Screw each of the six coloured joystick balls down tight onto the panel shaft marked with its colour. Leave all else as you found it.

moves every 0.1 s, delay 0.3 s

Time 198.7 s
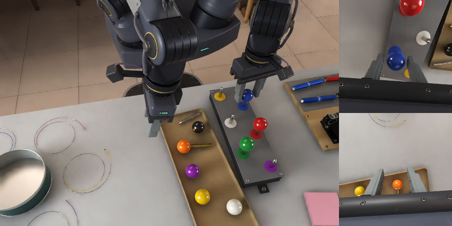C553 R487632340480598497482499598045e466546407 L551648374499600493410496456045e573550442

L500500501500443504500
L500499501500442504500
L500499501500442504500
L500499501500447504460
L500499501500464503460
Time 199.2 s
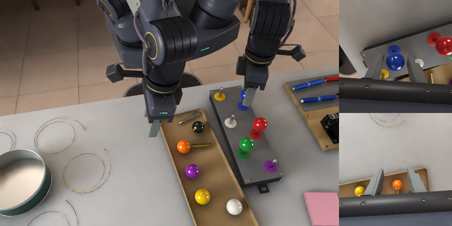C553 R487632340480598497482499598045e466546407 L551649374499600493493493401045e565547443

L500499501500485501460
L500500501500496500500
L500500501
L500500501500500500466
hold
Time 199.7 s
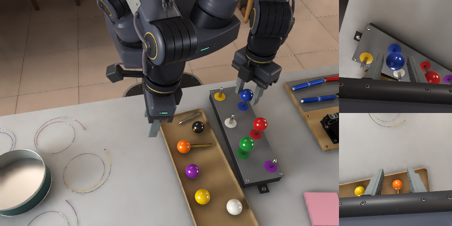C553 R487632340480598497482499598045e466546407 L551648374499600493562495422045e557546443

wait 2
L500500501500522498500
L500500501500544497500
L500500501499554496500
L500500501499554496500
L500500501499553496500
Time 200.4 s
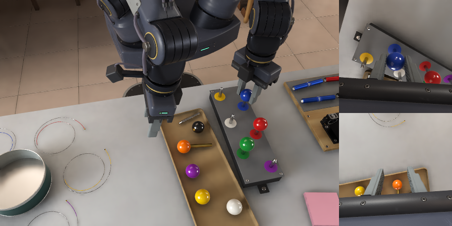C553 R487632340480598497482499598045e466546407 L551648374499600493554495416034e558546443

L500500501499554496500
L500500501499554497500
L500500501499554497500e520506498
L500500501499554496500
L500500501499555495500
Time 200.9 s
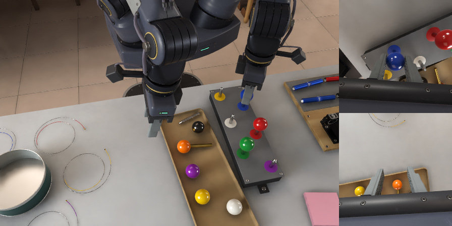C553 R487632340480598497482499598045e466546407 L551648374499600493461494408034e567548442

L500500501500554495500
L500500501500554495500
L500500501500553495500
L501500501500553495500
L501500501499555495500
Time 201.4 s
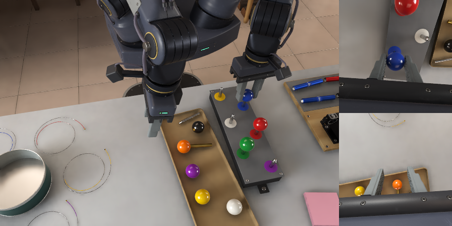C553 R487632340480598497482499598045e466546407 L551648374498600492404496472034e576551442

L501500501499555495500
L500500501498555495500
L500500501498555495500e514510497
L500500501498554495500
L500500501498554495500
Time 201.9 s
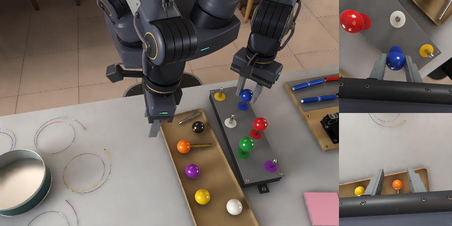C553 R487632340480598497482499598045e466546407 L551649374498600494429503570034e583555441

L500500501498555496500
L500500501498554496500
L500500501499554496500
L500500501499553496500
L500500501499553497500
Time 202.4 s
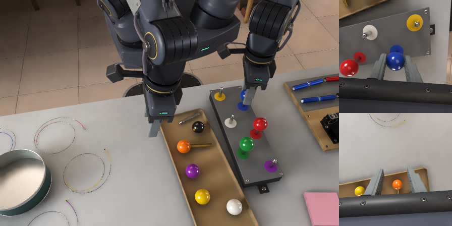C553 R487632340480598497482499598045e466546407 L551649374499600494519506598034e589559439

L500500501500554496500e513515496
L500500501500554496500
L500500501500554495500
L500500501499555495500
L500500501499551495511
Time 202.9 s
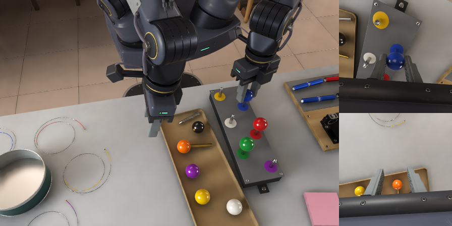C553 R487632340480598497482499598045e466546407 L551649374498600492592504539034e595565438

L500500501500532497500
L500500501500513498500
hold
L500499501
hold
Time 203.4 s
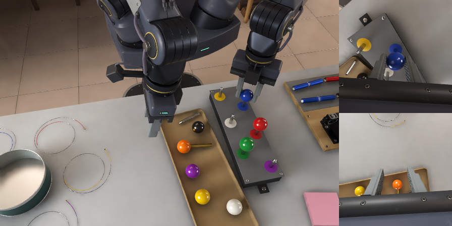C553 R487632340480598497482499598045e466546407 L551649374498600493590499456034e600571437

L500499501500496500500
L500499501500477501500
L500499501500456503500e494492501
L499499501500444504500
L500499500500443504500
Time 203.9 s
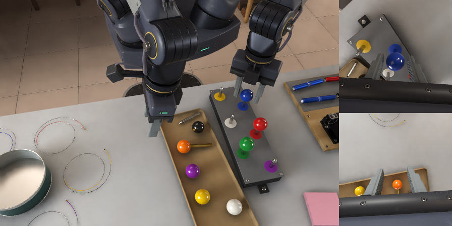C553 R487632340480598497482499598045e466546407 L551649374499600493589498455045e599570437

L500499501500443504500
L500499501501443504500
L500499501501444504500
L500499501500443504500e490492501
L500499501500442504500
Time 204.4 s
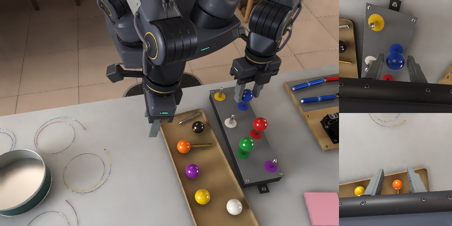C553 R487632340480598497482499598045e466546407 L551649374499600493589504545045e595564438

L500500501501443504500
L500499500501443504500
L500499501500443504500
L499499501500443504500
L499499501501442504500
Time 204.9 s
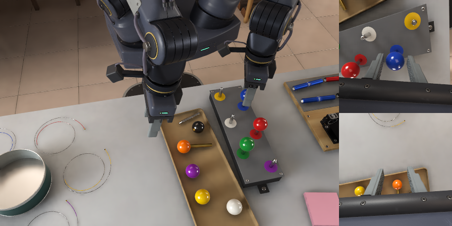C553 R487632340480598497482499598045e466546407 L551649374499600493507507600045e589559440

L500499501501443504500
L500500501500442504500
L500500501500442504500
L500499501501442504500
L500499501501442504500e488495500
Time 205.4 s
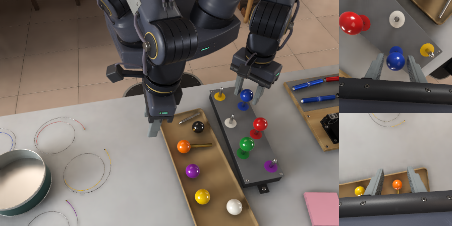C553 R487632340480598497482499598045e466546407 L551649374499600493418503557045e581554441

L500499501500442504500
L500499501500443504500
L500499501500443504500
L500499501500443504500
L500500501500443504500
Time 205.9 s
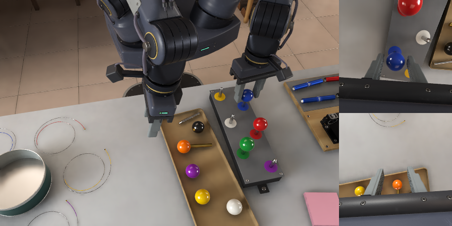C553 R487632340480598497482499598045e466546407 L551649374499600493409496458045e574550442

L500500501501443504500
L499500501501442504500
L500499501500443504500
L500499501500446504460
L500499501500465503460
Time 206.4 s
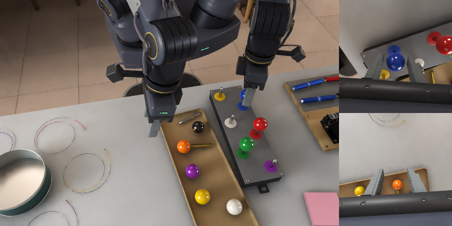C553 R487632340480598497482499598045e466546407 L551649374499600493490493401045e565547442

L500499501500485501460
L500499501500496500500
L500500501500499500462
hold
hold
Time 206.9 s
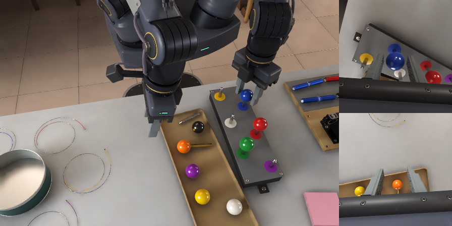C553 R487632340480598497482499598045e466546407 L551649374499600493560495420038e557546443

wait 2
L500500501500523498500e512502499
L500500501499546496500
L500500501499558496500
L500500501499557496500
L500500501499558496500
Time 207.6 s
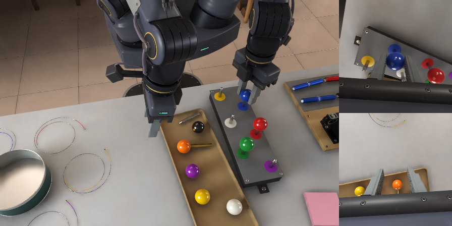C553 R487632340480598497482499598045e466546407 L551649374499600493552495415034e559546443

L500500501499557496500
L500500501499559496500
L500500501499557496500
L500500501500557496500
L500500501500557495500
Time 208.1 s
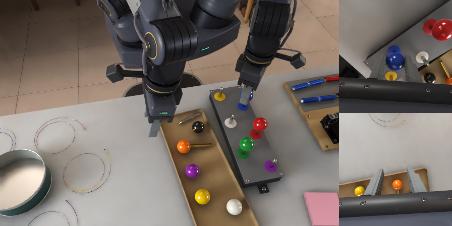C553 R487632340480598497482499598045e466546407 L551649374499600493444494418034e569548442

L500500501500557495500
L500500501499557495500
L500500501499558495500
L501500501499557494500
L501500501499558494500e515511496
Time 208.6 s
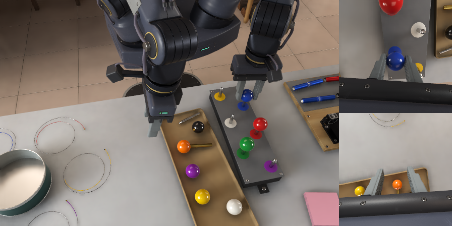C553 R487632340480598497482499598045e466546407 L551649374498600493400498506034e577551442

L500500501499558495500
L500500501499559495500
L500500501498558495500
L500500501498557495500
L500500501498557496500
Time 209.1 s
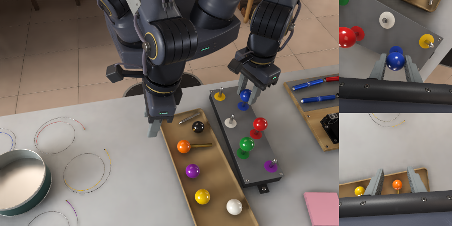C553 R487632340480598497482499598045e466546407 L551649374498600494455504589034e585556440

L500500501498557496500
L500500501499557496500
L500500501499557496500e514514496
L500500501500557496500
L500500501500557496500
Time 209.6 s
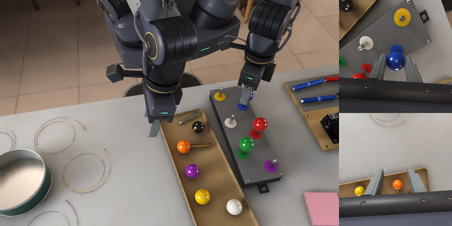C553 R487632340480598497482499598045e466546407 L551649374499600493545506589034e591561439

L500500501500557496500
L500500501499558495500
L500500501499554495511
L500500501500534496500
L500500501500514498500
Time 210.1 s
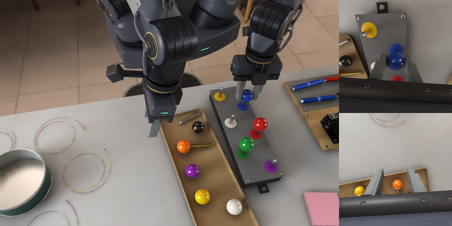C553 R487632340480598497482499598045e466546407 L551649374498600493600502496034e598568438

hold
hold
hold
L500499501500496500500
L500499501500478501500e498498500
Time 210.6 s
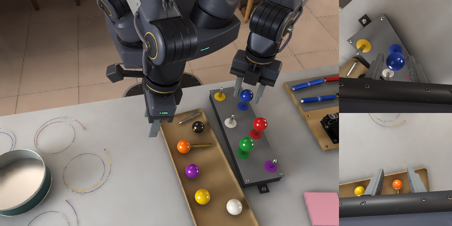C553 R487632340480598497482499598045e466546407 L551649374498600493590499456045e600571437

L500499501500458502500
L500499501500447503500
L500499500500446504500
L500499501500446504500
L500499501500446504500
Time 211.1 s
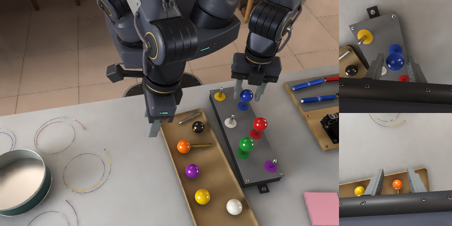C553 R487632340480598497482499598045e466546407 L551649374499600493600500495045e598569437

L499499501500445504500
L500499501501445504500e491493500
L500499501501446504500
L500500501501446504500
L500499501500446503500
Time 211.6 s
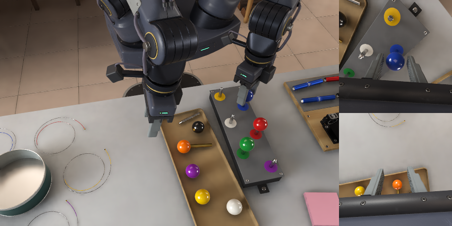C553 R487632340480598497482499598045e466546407 L551649374499600493567506574045e593562439

L500499501500445503500
L500499501500446504500
L500500501500446504500
L500499501501447504500
L499499501501445504500
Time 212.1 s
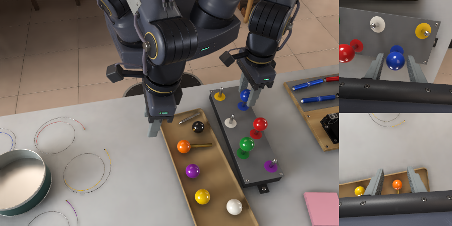C553 R487632340480598497482499598045e466546407 L551649374499600493466507594045e587557440

L500499501500445504500
L500499501500445504500e489495501
L500499501501446504500
L500499500501446504500
L500499500500446504500
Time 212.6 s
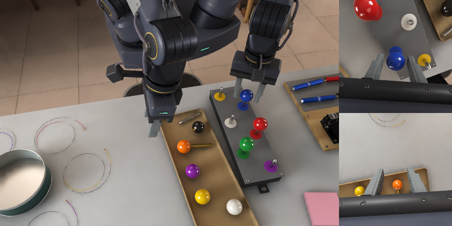C553 R487632340480598497482499598045e466546407 L551649374499600493403501525045e579553441

L500499501500445504500
L500499502500446504500
L500500501500446503500
L500500501501445504500
L500500501501445504500
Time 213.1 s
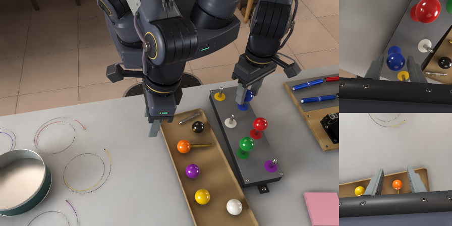C553 R487632340480598497482499598045e466546407 L551649374499600493425495434045e572550442

L500499501500446504500
L499499501500449503460
L500499501500465502460
L500499501500485501460e499500499
hold
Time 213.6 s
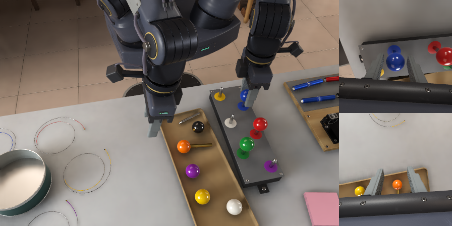C553 R487632340480598497482499598045e466546407 L551649374499600493513493401045e564547443

L500499501500499500463
hold
hold
hold
hold
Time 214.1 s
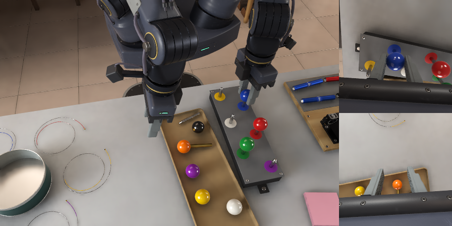C553 R487632340480598497482499598045e466546407 L551649374499600493535494407034e561547443

L500499501500523499500
L500500501500546497500
L500500501499556496500
L500500501499556496500
L500500501499557496500
L500500501499556496500
L500500501499558496500
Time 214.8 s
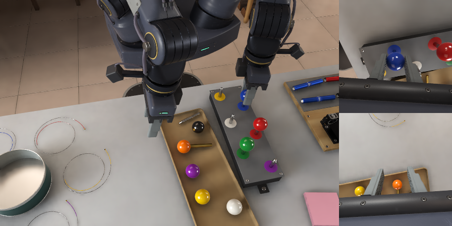C553 R487632340480598497482499598045e466546407 L551649374499600493484493401034e566548442

L500500501500558495500
L500500501500557495500
L500500501500557495500
L500500501500557495500e517510496
L501500501499557495500
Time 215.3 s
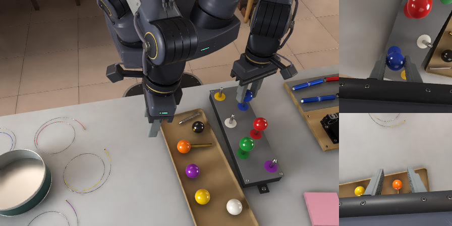C553 R487632340480598497482499598045e466546407 L551649374498600493407496463034e574550442

L501500501499556495500
L500500501498558494500
L500500501498558494500
L500500501498557495500
L500499501499556496500
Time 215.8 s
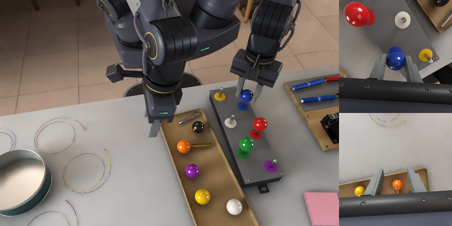C553 R487632340480598497482499598045e466546407 L551649374498600494420502559034e583555441

L500499501498556496500
L500499501498557496500
L500499501498557496500
L500499501499556496500e514513496
L500499501499557496500
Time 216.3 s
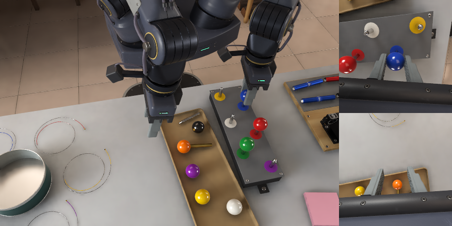C553 R487632340480598497482499598045e466546407 L551649374499600494510506599034e589559439

L500499501499557496500
L500499501499558495500
L500500502499558496500
L500500502500554496500
L500500502500535497500
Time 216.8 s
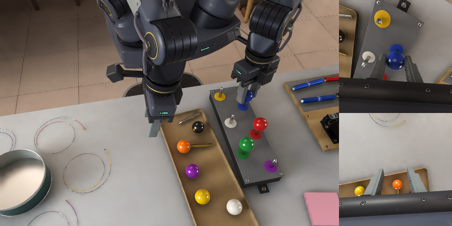C553 R487632340480598497482499598045e466545407 L551649374499600493590504544034e596565438

L500500501500515499500
hold
hold
L500500501500501500511
hold
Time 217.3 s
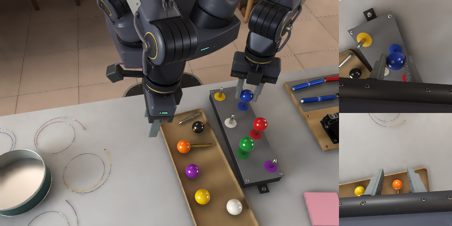C553 R487632340480598497482499598045e466545407 L551649374499600493597499474034e599569437

hold
hold
hold
hold
R505501497499498500500 L500493501500497500500
R511504492499495501500 L500486502500494500500e500497503
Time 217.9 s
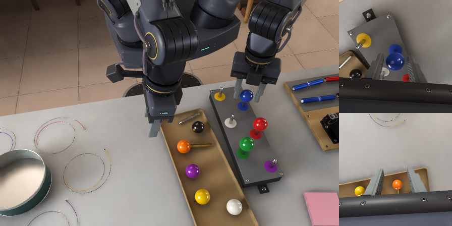C553 R487632340480598497482499598045e466546407 L551649374499600493596499473045e599569437

R521509485499492502500 L501476503500489501500
R528514479499489503500 L503470504500484501500
R534516474498487503500 L507472505500482501500
R536516472498486504500 L512481507500483501500
R538516471498485504500 L514490507500486501500
R537517472498485504500 L511496506500487501500
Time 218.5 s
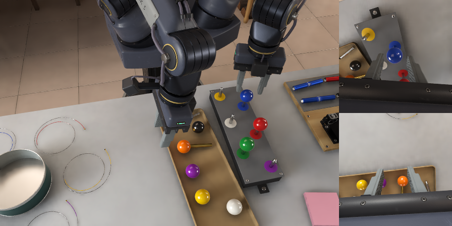C553 R495636334478597494472500596045e473550402 L551640375499600493599500488045e598566440

R535517473498486504500 L506499504500473502500
R532515475498487504500 L502499502501454503500
R524511481498490503500 L500499501501444504500
R516507487499494501500 L499499501500446504500
R507502494499497500500 L499499501500465502500
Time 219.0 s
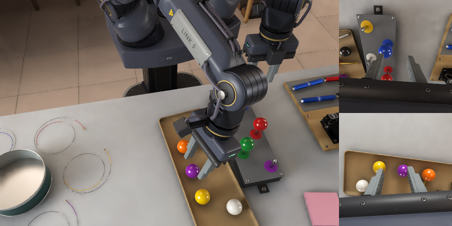C553 R514644319474595485448499586045e489567391 L557635377499600493598503521045e599561446

L499499501500486501500
hold
hold
R499500501500503499500
R498502500501506498500
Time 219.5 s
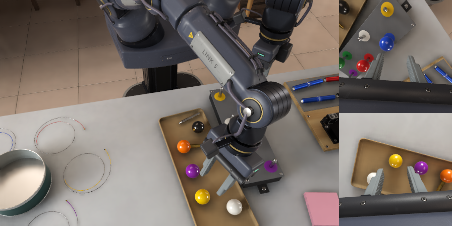C553 R522648312473594481440499580045e495576388 L557635377499600493560506580045e594556448

R497504498501511496500
R496505498502514495500
R496506497502517494500
R495508497503516494500
R494514498502513496500
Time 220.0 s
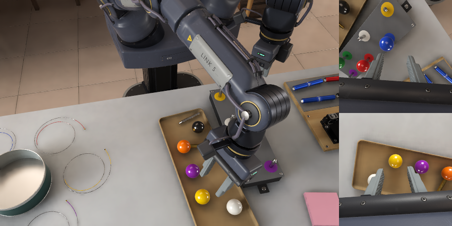C553 R521649312474595484446499584045e495578386 L557635377499600493560507580045e594556448

R494521498501510497500
R494524499
R494523499
R496516500500500500500
R497509501
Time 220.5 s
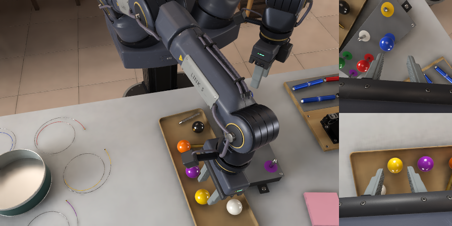C553 R519655310479598494470500595045e493585382 L557635377499600493560507580045e594556448

R499503501
hold
hold
R500499501500500500460
R500499501500500500460
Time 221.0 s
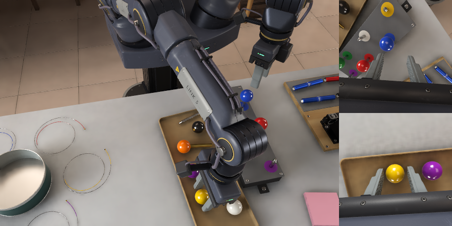C553 R517663310480598494471500596045e493587380 L557635377499600493560507580045e594556448

R499499501500500500460
hold
R499499501500500500490
R500499501500500500490
R500499501500500500490
R500495501 L499499500500499501500
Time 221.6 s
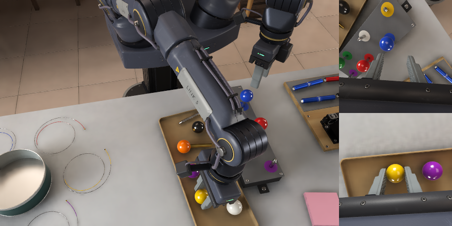C553 R517663310480598494471499596034e493588380 L557635377499600493560506580045e594556448

R501489502 L498499498500497502500
R502477502 L495498496501494503500
R503467503500499499500 L492498495501492504500
R501466503500495498500 L490497493501490506500
R500471505500491498500 L490497492501488507500e502508492
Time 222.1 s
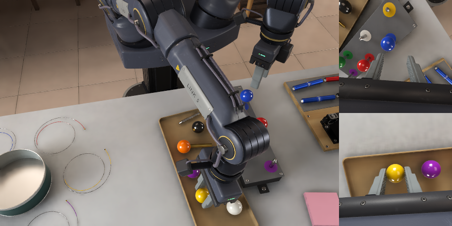C553 R518661310480598494471499596034e493587380 L556635376497600493558507581045e594556448

R498482506500487497500 L490497492501488507500
R496490507500483496500e481478504 L490497492502488507500
R494495508500482495500e478478504 L488496492502488507500
R495496507500482495500 L488496491502488507500
R496496508499481495500 L489496491502488507500
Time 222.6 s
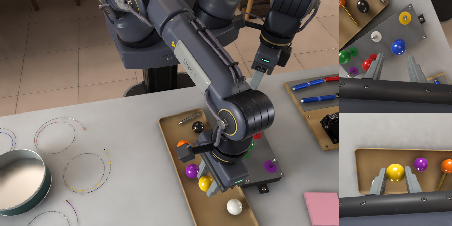C553 R518647311485598491457501590034e490578384 L552634372488599494540511591045e594559444

R496496508499480496500 L490496491503488507500
R495495507498481496500 L489496492503489507500
R495495507498482496500 L489496492504489507500
R495495507497482496500 L489497492504488507500
R496496508497481497500 L490497491504488507500
